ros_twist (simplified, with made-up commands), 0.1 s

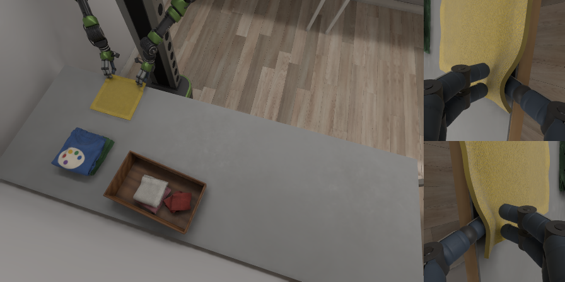R 287 -100 804, 76 26 -59, 61 0 79, 9, tips 0 -13 146, 12 13 147, -12 13 147. L 289 107 804, 76 -26 -59, -61 0 -79, 10, tips 0 14 145, 12 -13 147, -12 -13 147. Base. Camera 887 732 1835, -33 -9 -94, -28 96 1

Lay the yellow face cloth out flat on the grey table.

right_twist: {linear: {x: 0.000, y: 0.000, z: 0.000}, angular: {x: 0.00, y: 0.00, z: 0.00}}
right_gripper: {position: 0.069}
right_thumb: {thumb_x: 0.000, thumb_y: -0.049, thumb_z: -0.006}
right_index: {index_x: 0.000, index_y: 0.022, index_z: -0.005}
right_middle: {middle_x: 0.000, middle_y: 0.024, middle_z: -0.004}
left_twist: {linear: {x: 0.000, y: 0.000, z: 0.000}, angular: {x: 0.00, y: 0.00, z: 0.00}}
left_gripper: {position: 0.071}
left_thumb: {thumb_x: 0.000, thumb_y: 0.055, thumb_z: -0.007}
left_index: {index_x: 0.000, index_y: -0.035, index_z: -0.006}
left_middle: {middle_x: 0.000, middle_y: -0.044, middle_z: -0.005}
cmd_vel: {linear: {x: 0.000, y: 0.000}, angular: {z: 0.00}}
